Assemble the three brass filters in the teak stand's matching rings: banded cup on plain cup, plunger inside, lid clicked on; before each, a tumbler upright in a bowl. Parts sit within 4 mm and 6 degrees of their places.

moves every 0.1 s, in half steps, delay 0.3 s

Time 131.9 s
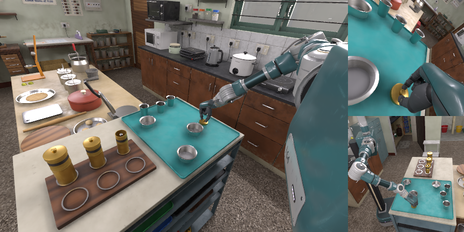C534 R549635448500600500436500577006t515529625i516556627m506544574r490540566l478539560e618530403

R500476496i502492496m500500497r500500497l501500497
R494452493502500501500t501514497m500500497r500500497
R472436478t501512498i501493497m500500497r500500497l501500497
R447432461t501508498m500500497r500500497
R426446448t501508498m500500497r500500497l500500498
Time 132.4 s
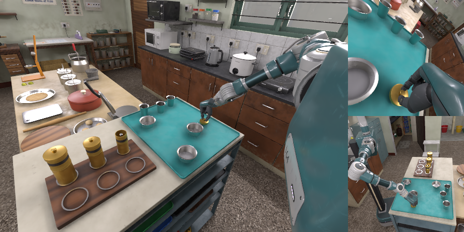C534 R548630448500600500436500577004t515531624i517556626m506544571r490540562l479539557e621529401

R416462442i501489496m500500497r500501497l500500498
R410472440t502510497m500500497l500501498
R411476438t502511497i502488496m500500497r500501498l500501498
R411476438
R413476439t501510497i502489496m500501498r500501499l500501499
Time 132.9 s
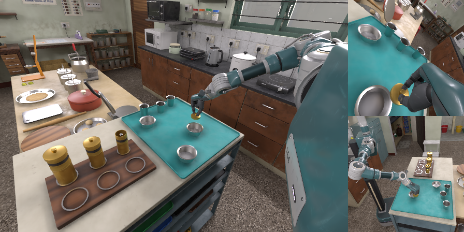C534 R529617435500600500437499577004t515531624i516556626m506544566r490541558l479539553e617529404

R413474439t501509498i502490497l500501499e421506530
R413474439500498500500t500505499i501493498m500501500r499502500e415500528
R413476439i501494498m500499502r499501501l500500501
R413476439m500499503r500500502l501500502
R413476439m500499503r500499502
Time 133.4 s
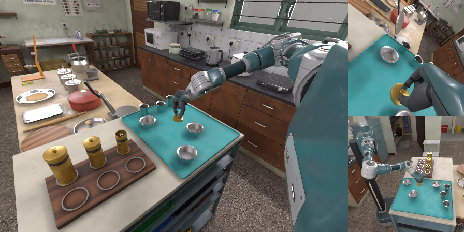C534 R504611420500600500436500577004t515531625i516556626m506545563r490542557l478541552e596531412

R413476439t501506499r500499502l501499502
R413474439
R413474439
R415476439e396490486
R413476439
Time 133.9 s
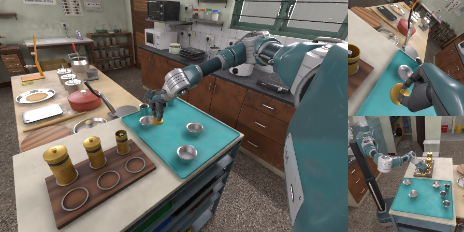C534 R480605404500600500436500577004t515531625i516556626m507544567r490541560l479540554e570531414

R413476439502500501500
R418482441
R437498453
R459510468
R481508484
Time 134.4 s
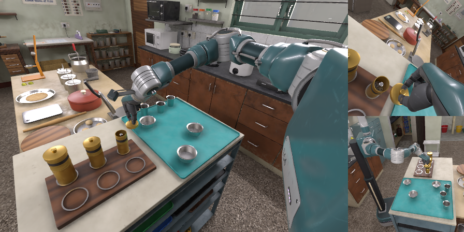C534 R456599388500600500436499577004t515531625i516557626m507544567r490541560l479540554e542529408

hold
hold
hold
R501500498
hold
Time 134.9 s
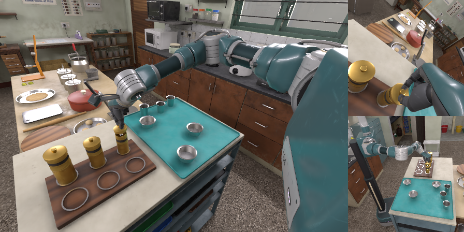C534 R450601384499600500436499577004t515531625i516557626m507544567r490541560l479540554e536531405

hold
R503498499
hold
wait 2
R500508500497500501500
R500516500497500503500
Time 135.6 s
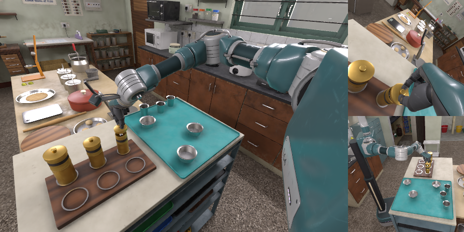C534 R450601385499600500436499577004t515531625i516557626m507544567r490541560l479540554e536531405

R500520500496500505500
R498516499496500505500
hold
hold
hold
hold
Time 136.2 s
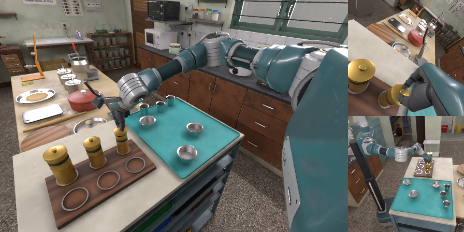C534 R450605385497600497436500577004t515531625i516557626m507544567r490541560l479540554e537533406

hold
hold
R502498496
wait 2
R502500496
R501504498
R501510498
R502514496
R502514496
R501514498
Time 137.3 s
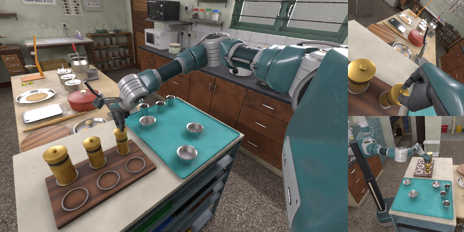C534 R450606385497600497436500577004t515531625i516557626m507544567r490541560l479540554e537534406

R502514496
R503518497t501507498i501493498m500500501
R502520496t501508498i501492498m500501500r500500499l500501499
R503516497t501509497i501491497m500500499r500501498
R503508497t501511497i501491497m500500497l500501498
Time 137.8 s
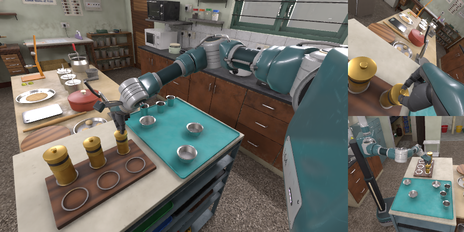C534 R449608385496600497436499577004t515531625i516556626m507544567r490541560l479540554e537535405

R503500497t502512497i502490497m500500497r500501498l500501498
R504494495r500501498
R504490495t502512496i502490496m500501498r500501498
R504490495i501489496l500500499
R502492496t501510497i501490496
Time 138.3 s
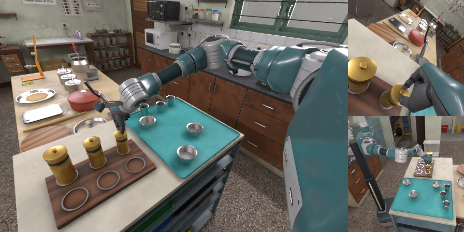C534 R449608386496600497436500577004t515531624i516556626m507544564r490542558l478541552e537535406

Rt501506499i501493498m500500501
Rt501505499i501494498m500499502r500499502l501499502
Rm500499503
Ri501493498m500499503r500499503l501499502
Rl500500502
